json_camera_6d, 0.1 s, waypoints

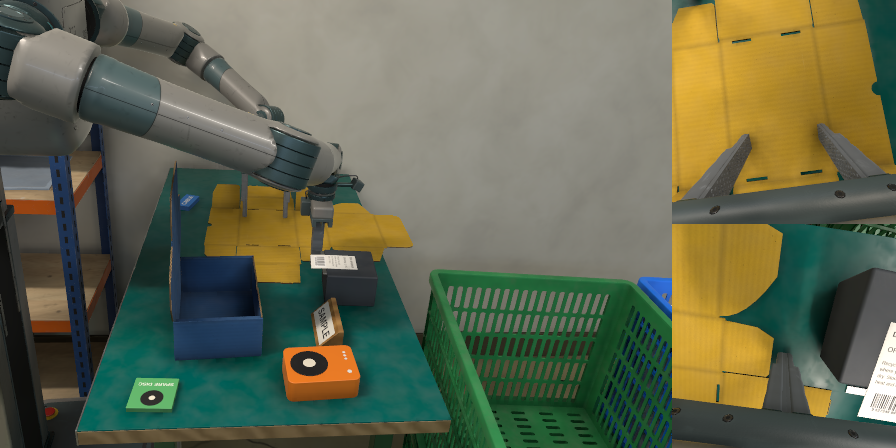R -50 87 1396, -9 90 42, 12 43 -90, 0. L -197 -31 1611, -5 99 15, -99 -3 -15, 99. Base. Camera 695, 9 -90 -43
{"right": {"position": [-0.050, 0.087, 1.396], "rotation": [0.989, 0.035, 0.144, 0.115, 0.430, -0.895], "gripper": 0.000}, "left": {"position": [-0.197, -0.031, 1.611], "rotation": [0.141, 0.153, -0.978, -0.989, -0.028, -0.147], "gripper": 0.099}, "base": [0.000, 0.000, 0.000]}

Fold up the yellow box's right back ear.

{"right": {"position": [-0.051, 0.085, 1.407], "rotation": [0.989, 0.019, 0.146, 0.123, 0.438, -0.891], "gripper": 0.000}, "left": {"position": [-0.198, -0.027, 1.612], "rotation": [0.152, 0.158, -0.976, -0.987, -0.026, -0.158], "gripper": 0.100}, "base": [0.000, 0.000, 0.000]}
